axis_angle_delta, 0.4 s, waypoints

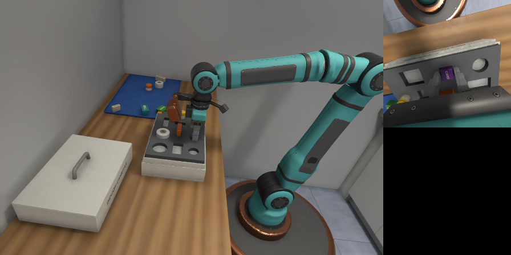R 443 130 928, 0 0 -100, -23 97 0, 33. Base. Camera 322 850 1442, 16 -82 -55, -96 -26 12

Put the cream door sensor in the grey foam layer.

position: 1.3 -2.2 3.5; rotation: 0.05 -0.11 -0.99 0.5
base: 0.0 0.0 0.0
